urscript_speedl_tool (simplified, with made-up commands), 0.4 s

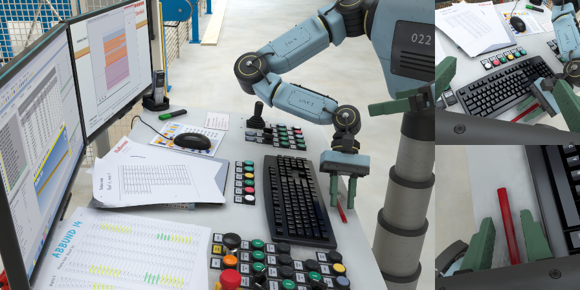R 297 586 893, -13 76 -64, -99 -13 5, 30. L 313 277 752, -69 40 61, 68 6 73, 110. Camera 578, 0 43 90, 100 1 0

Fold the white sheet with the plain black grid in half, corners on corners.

right: speedl(in_tool([0.124, 0.109, -0.059, -0.04, 0.01, 0.06]), a=5)
right: rq_move(185)
left: speedl(in_tool([0.000, 0.000, 0.000, 0.00, 0.00, 0.00]), a=5)
left: rq_move(0)
